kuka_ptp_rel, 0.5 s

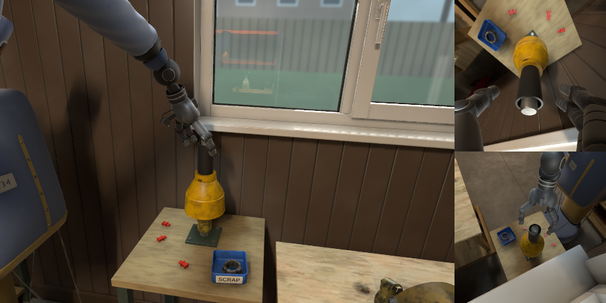R joints 137 10 -104 114 -53 15 71, 625 225 1071, 32 30 -90, -67 74 1, 113, tips 0 -71 177, 15 65 178, -15 63 178. Torso joints 493. Base. Camera 768 -661 1340, -5 95 -31, 100 7 4

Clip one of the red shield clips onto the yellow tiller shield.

PTP_REL {A1 -0.08, A2 -0.75, A3 1.34, A4 1.92, A5 -0.86, A6 -0.28, A7 3.57}
GRIP(76.1)
SET_thumb({thumb_x 0.0, thumb_y 13.1, thumb_z -0.8})
SET_index({index_x 0.0, index_y -17.3, index_z -5.9})
SET_middle({middle_x 0.0, middle_y -17.6, middle_z -9.9})
